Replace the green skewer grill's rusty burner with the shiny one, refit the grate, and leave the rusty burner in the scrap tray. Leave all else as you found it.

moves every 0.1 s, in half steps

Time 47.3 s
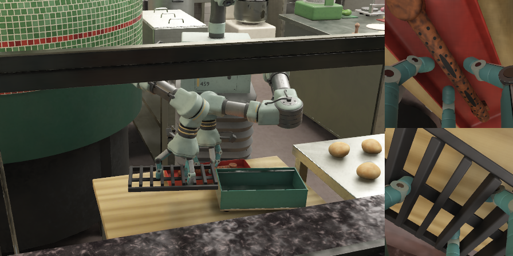C523 R495682587480598498598520508078t500446646i532529645m467529645e458607638 L523703651505599490525489404043t500530647i525485646m475485647e587644640

L502414501
L508396494
L518390483
L542412455502498501500
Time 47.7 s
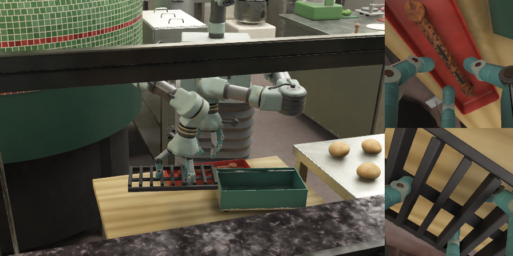C523 R495682587480598498598520508078t500446646i532529645m467529645e458607638 L524686648505599490525489404043t500530647i526485646m475485647e588632638

L563442431504494501500
L579474410
L585490404503494503500
L586496402503494503500
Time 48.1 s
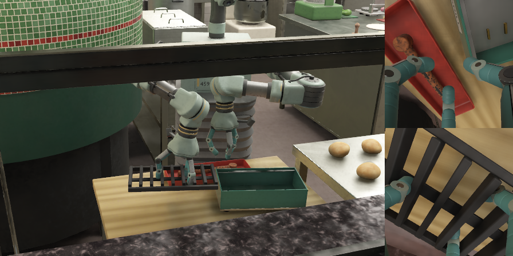C523 R495682587480598498598520508078t500446646i532529645m467529645e458607638 L537682633504600492529492405043t500530647i526485646m475485647e603626639

L586498402503492503500
L583496403504494501500
L583498403502494501500
L583496403501494503500
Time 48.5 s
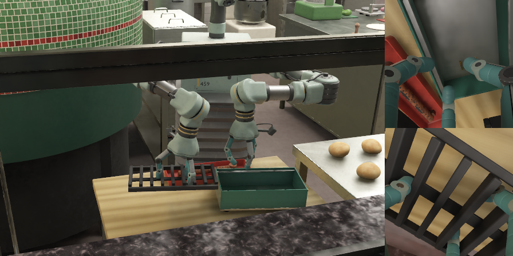C523 R495682587480598498598520508078t500446646i532529645m467529645e458607638 L552682615503600495533495406043t500530647i526485646m475485647e615624643

L583498403501494503500
L583496403503494503500
L583496403504494501500
L583496403502494501500
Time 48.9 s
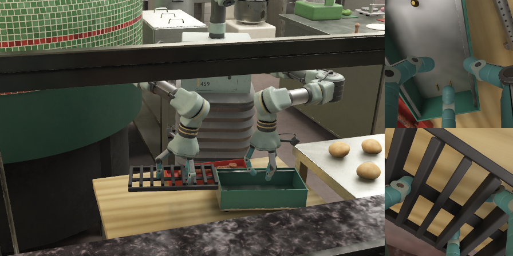C523 R496682587480598498598520508078t500446646i532529645m467529645e458607638 L566682597501600498536498407043t500530647i526485646m475485647e620623645

L581498405502494501500
L581500405501494503500
L577508410501494503500
L561538430499494502500
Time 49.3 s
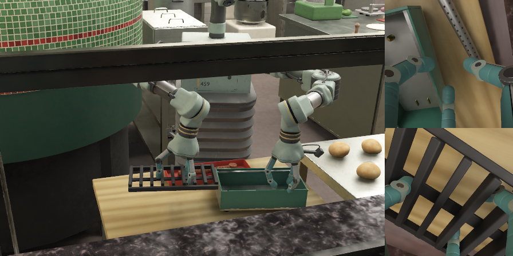C523 R496682587480598498598520508078t500446646i532529645m467529645e458607638 L580683580500600500539500408043t500530647i526485646m475485647e616622643

L540570456500496500500
L518578483
L508560496
L501530504
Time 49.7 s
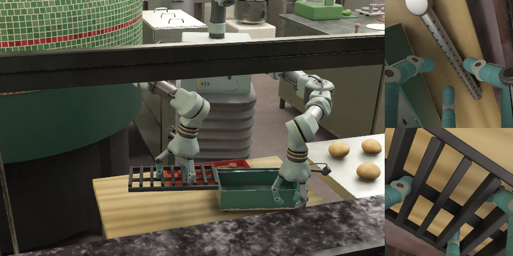C523 R496682587480598498598520508078t500446646i532529645m467529645e458607638 L584695576500600500541500409043t500530647i526485646m475485647e611628642

hold
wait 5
L498496506
hold
hold
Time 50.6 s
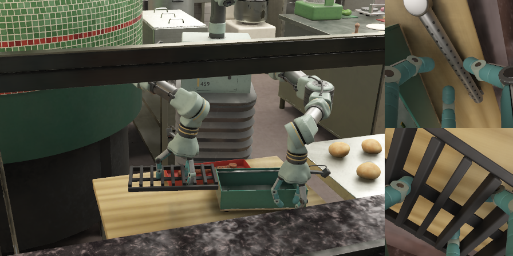C523 R496682587480598498598520508078t500446646i532529645m467529645e458607638 L584696576500600500541500409043t500530647i526485646m475485647e611630642

L499510504
L499526504
L499540504
L501544504
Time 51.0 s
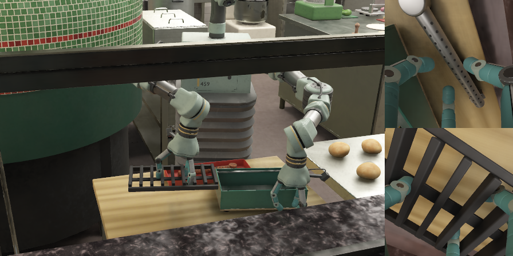C523 R495682587480598498598520508078t500446646i532529645m467529645e458607638 L583700576500600500541500409043t500530647i526485646m475485647e610632642

L501540504
L501534504
L500520506
hold
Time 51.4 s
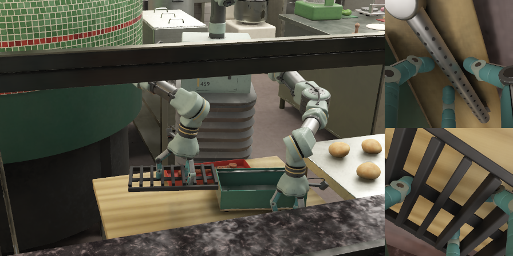C523 R496682587480598498598520508078t500446646i532529645m467529645e458607638 L583706576500600500541500409043t500530647i526485646m475485647e609636642

hold
Lt500495500i497502500m504503500
Lt500488500i490506500m510506500
Li490506500m510506500
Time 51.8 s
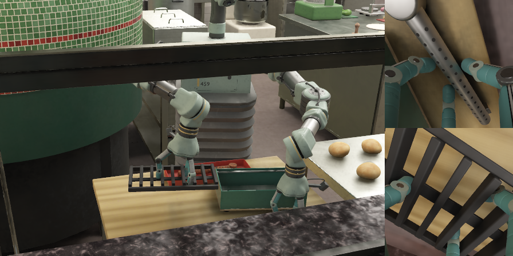C523 R496682587480598498598520508078t500446646i532529645m467529645e458607638 L584707576500600500541500409034t500525647i523487647m478487647e609636642

Lt500496498i496502498m505503498
Lt500495496i493504496m507505495
Lt500490494i488507493m512508492
L499496504t500489495i489507494m512508493
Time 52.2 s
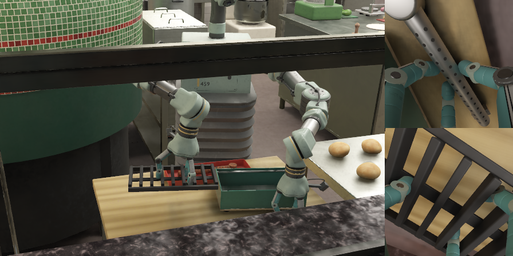C523 R495682587480598498598520508078t500446646i532529645m467529645e458607638 L584707576500600500541500409024t500522646i516489645m484489645e609636642

Lt500488495i490507495m511508494
hold
hold
L500480506
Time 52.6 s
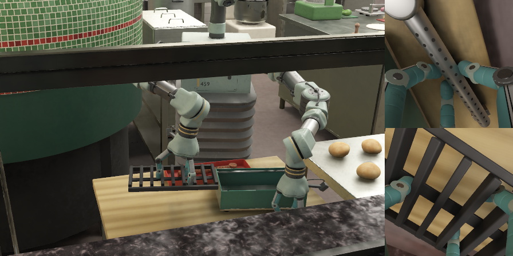C523 R496682587480598498598520508078t500446646i532529645m467529645e458607638 L583707576500600500541500409020t500521646i513490644m487490644e609636642

L500464506
L500432506
L497408509
L495384515e508444496
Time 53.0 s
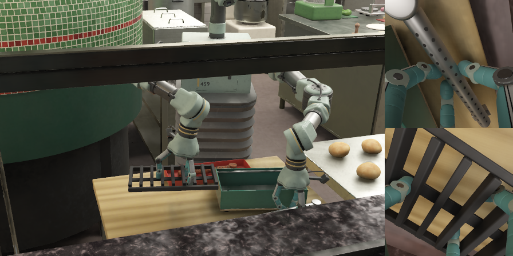C523 R496682587480598498598520508078t500446646i532529645m467529645e458607638 L583699576500600500541500409019t500521646i512490644m488490644e611631642

L489378528500504500500
L473394554500514500500
L457420583500528500500
L443454606500538500500
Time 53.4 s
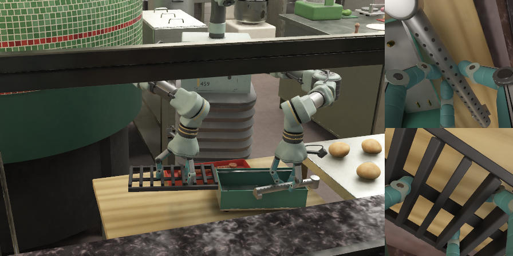C523 R495682587480598498598520508078t500446646i532529645m467529645e458607638 L579681583500600499534499406019t500521646i512490644m488490644e618621644

L438478614500540500500i494507497m507508496
L437498618502536501500
L440508611502532501500
L451514589
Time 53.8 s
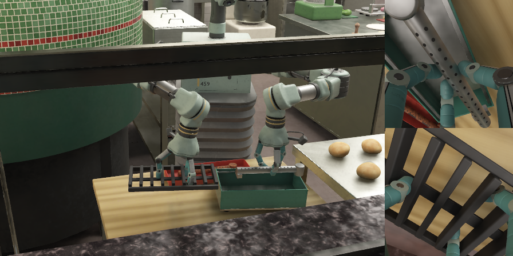C523 R496682587480598498598520508078t500446646i532529645m467529645e458607638 L569679603500600499512499401019t500521646i512490644m488490644e625620647

L466514563502510501500
L482508534
L492502516
hold
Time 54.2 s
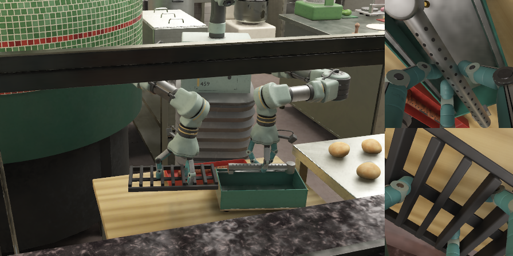C523 R495682587480598498598520508078t500446646i532529645m467529645e458607638 L565681610500600500508500400019t500521646i512490644m488490644e625622647

hold
hold
L499510504498500499500
L499526504494500498500
L498554506491500497500
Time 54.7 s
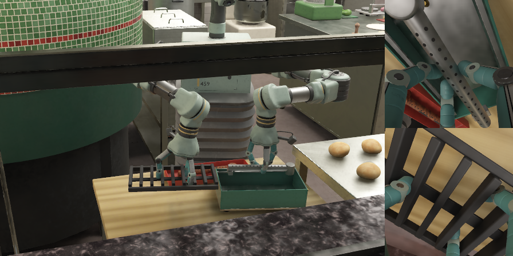C523 R496682587480598498598520508078t500446646i532529645m467529645e458607638 L564683610500600499508499400019t500521646i512490644m488490644e625623647

L501572504487500496500
L501578504489500496500
L501566504491500497500
L499546504
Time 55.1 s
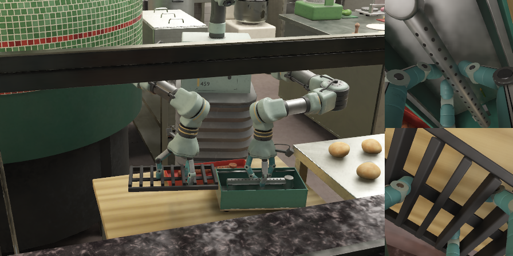C523 R496682587480598498598520508078t500446646i532529645m467529645e458607638 L565696610503600493508493401019t500521646i512490644m488490644e625631648

L499532504
L499522504
L501518504
L501516504
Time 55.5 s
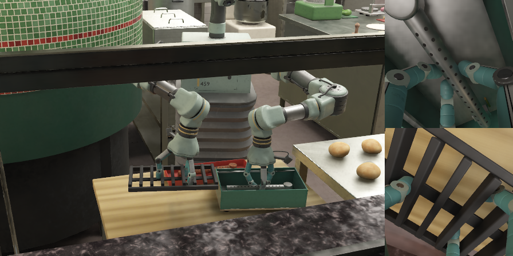C523 R495682587480598498598520508078t500446646i532529645m467529645e458607638 L564702610503600492508492401019t500521646i512490644m488490644e625635648

L501514503
L499508502
hold
L499502504
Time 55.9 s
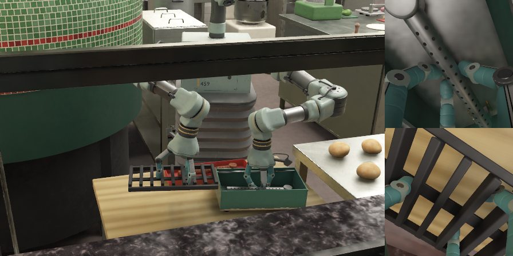C523 R495682588480598498598520508078t500446646i532529645m467529645e458607638 L565704610503600492508492401018t500521646i512490644m489490643e625636648

hold
hold
L501496504
L501494504
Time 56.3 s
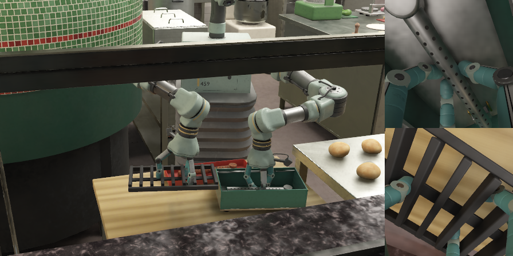C523 R496682587480598498598520508078t500446646i532529645m467529645e458607638 L564704610503600492508492401018t500521646i511490644m489490643e625636648

L501492504497500501500
L499494502494498500500
L499496502
L499500504
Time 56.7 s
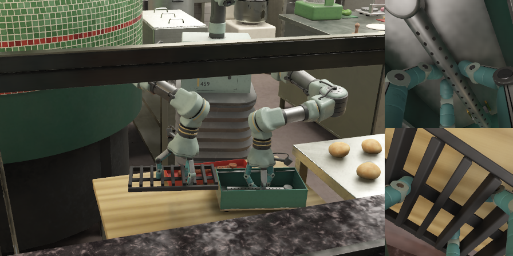C523 R496682587480598498598520508078t500446646i532529645m467529645e458607638 L565703610503599490509489401018t500522646i511490644m489490643e625636648

L499502504
hold
L499500502
hold
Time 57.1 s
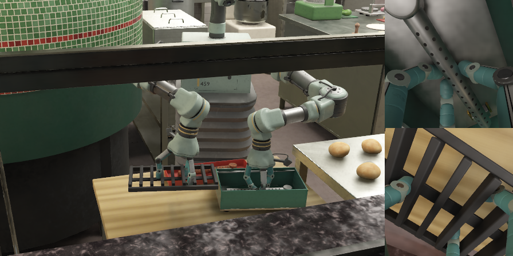C523 R495682587480598498598520508078t500446646i532529645m467529645e458607638 L564704610503599489509489401018t500522646i511490644m489490644e625637649

hold
hold
Lt500494498i497503498m503504498
Lt500499500i499500500m501500500
Lt500502500i501499500m499499500
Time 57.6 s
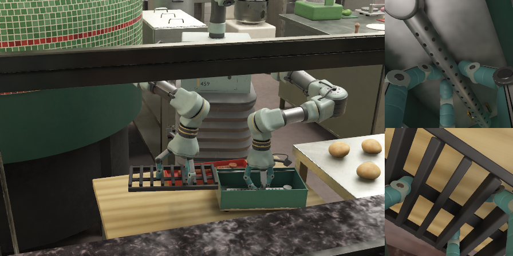C523 R495682587480598498598520508078t500446646i532529645m467529645e458607638 L564704610503599489509489401019t500522646i511489644m489490644e625637648

Lt500503500i503499500m497499500
Lt500504500i504499500m496499500
Lt500506500i509497501m491497501
Lt500504500i510497502m490497502
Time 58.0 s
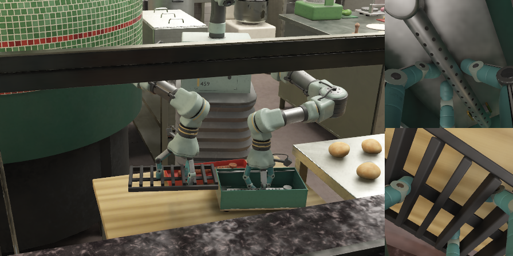C523 R495682587480598498598520508078t500446646i532529645m467529645e458607638 L564704610503599489509489401028t500527646i516488644m485488644e625637648

Li509497502m491497502
hold
Li503499501m497499501
L501492504m498500501
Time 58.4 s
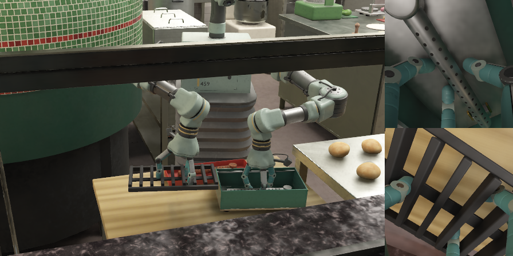C523 R496682587480598498598520508078t500446646i532529645m467529645e458607638 L564704610503599489509489401040t500529646i524485646m476485646e625637648

L501482504
L501464503t500501500i501500500
L499448502
L499442502
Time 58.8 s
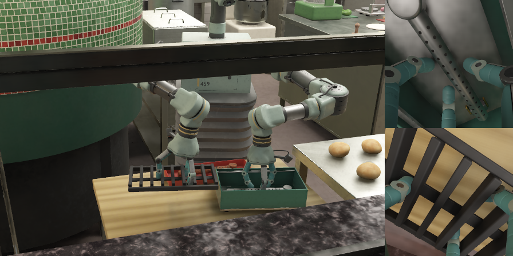C523 R496682587480598498598520508078t500446646i532529645m467529645e458607638 L565700610503599489509489401043t500530646i525485646m475485647e626634648

L501450504
L501464504
hold
hold
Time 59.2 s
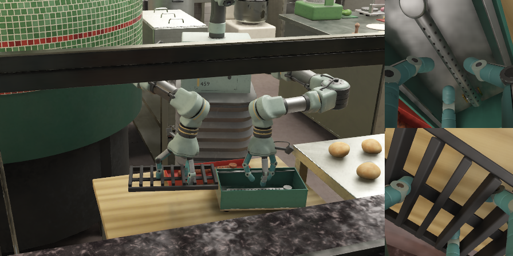C523 R495682587480598498598520508078t500446646i532529645m467529645e458607638 L565693610503599489509489401043t500530646i525485646m475485647e626630648

hold
hold
hold
L499498502
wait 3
L501480503
L503460503
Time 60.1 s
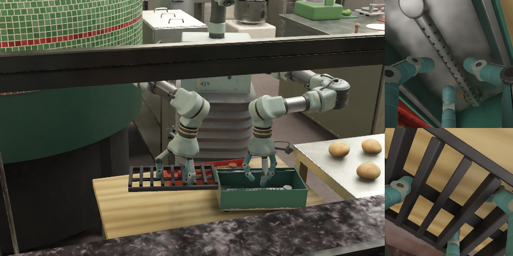C523 R496682587480598498598520508078t500446646i532529645m467529645e458607638 L565693610503599489509489401043t500530646i525485646m475485647e626629648

L511426506
L525404513t500504500i504498500m496498500
L555400525t500513500i512494500m488494500
L585416537t500520500i518490500m482490500
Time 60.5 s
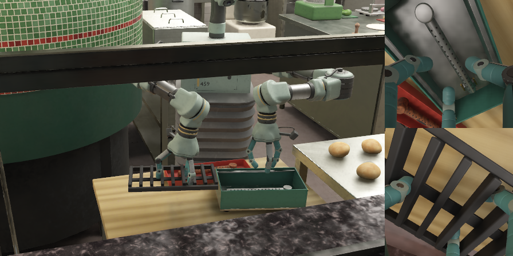C523 R495682587480598498598520508078t500446646i532529645m467529645e458607638 L568679611503599489509489401052t500535646i529483647m471483647e630620650

R508490507 L609438545t500518500i516491500m484491500
R520490511 L619452548
R539490515 L623460550t500504500
R556488521 L623464550
